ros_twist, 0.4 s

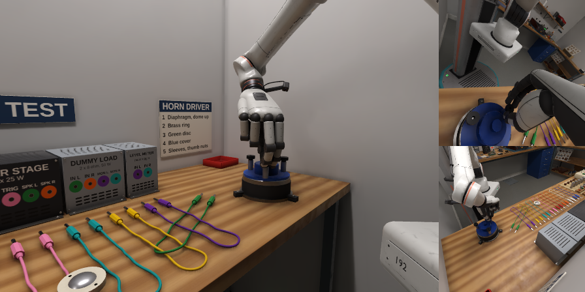R 323 -379 912, 0 0 -100, -15 99 0, 17, tips 22 47 176, 33 85 177, 9 86 177, -14 59 81, -31 59 73. Base. Camera 422 260 1038, 4 -99 -14, -100 -4 0

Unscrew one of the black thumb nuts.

twist: {linear: {x: 0.002, y: -0.001, z: 0.000}, angular: {x: 0.01, y: 0.00, z: 2.16}}
gripper: {position: 0.003}
thumb: {thumb_x: 0.000, thumb_y: 0.000, thumb_z: 0.000}
index: {index_x: 0.000, index_y: 0.000, index_z: 0.000}
middle: {middle_x: 0.000, middle_y: 0.000, middle_z: 0.000}
ring: {ring_x: 0.000, ring_y: 0.004, ring_z: -0.002}
little: {little_x: 0.000, little_y: 0.000, little_z: 0.000}
cmd_vel: {linear: {x: 0.000, y: 0.000}, angular: {z: 0.000}}
